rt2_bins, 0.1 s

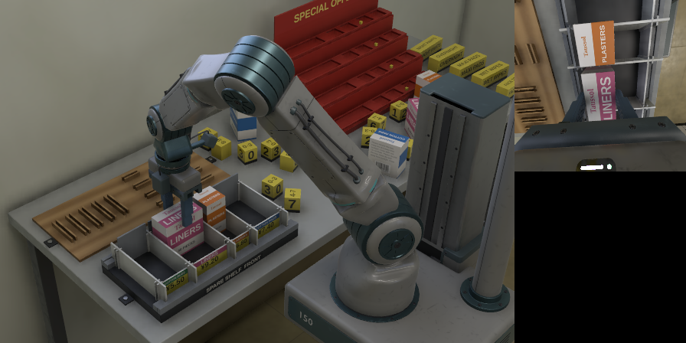R 197 -402 103, -1 1 -100, 1 100 1, 49. Base. Camera 965 611 1115, -57 -58 -58, -72 70 0

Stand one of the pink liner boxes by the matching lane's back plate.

0 128 128 128 128 128 128 115 128 128 128
